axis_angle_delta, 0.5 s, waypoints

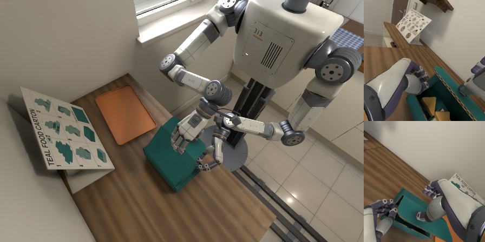R 544 35 1103, 18 1 -98, 98 1 18, 57, tips 15 13 124, 21 84 125, 3 84 125, -12 85 121, -27 87 109. L 535 99 1002, 85 -26 -46, -31 -95 -2, 0, tips 14 -38 124, 21 -53 124, 4 -52 125, -12 -47 121, -28 -50 109. Base. Camera 779 218 1724, -39 -37 -84, -74 68 4

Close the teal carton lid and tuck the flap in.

right position: -0.2 -0.1 -1.9; rotation: -0.30 0.95 0.00 1.2; gripper: 6.3; thumb: 0.0 -0.7 0.0; index: 0.0 0.1 0.0; ring: 0.0 -0.1 0.0; little: 0.0 0.0 0.0
left position: 0.0 0.0 0.3; rotation: -0.80 -0.24 -0.55 0.1; thumb: 0.2 -1.5 -0.5; index: -0.1 0.9 -0.4; middle: 0.0 0.3 -0.1; ring: 0.0 0.0 0.0; little: 0.0 0.0 0.0
base: 0.0 0.0 0.0
